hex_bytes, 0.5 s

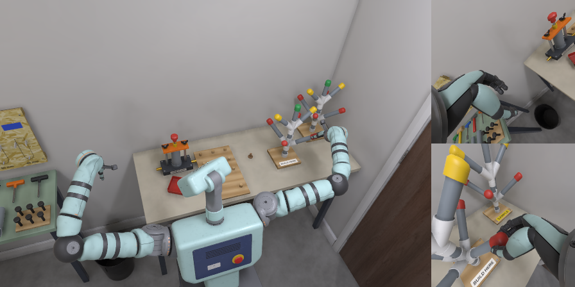R 563 1181 1208, -61 71 35, 72 31 62, 22, tips 14 22 104, 21 58 106, 4 56 105. L -432 1054 835, 0 100 0, 31 0 -95, 40, tips 12 -13 105, 20 -66 106, 5 -65 105. Base. Camera 1417, 2 72 69, 100 -3 0

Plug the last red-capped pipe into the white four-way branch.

7F37E38017DF810820E397F46E885A81E8AA8327FE8938398018047FD8008008007F1800800800800800800800800800800800800
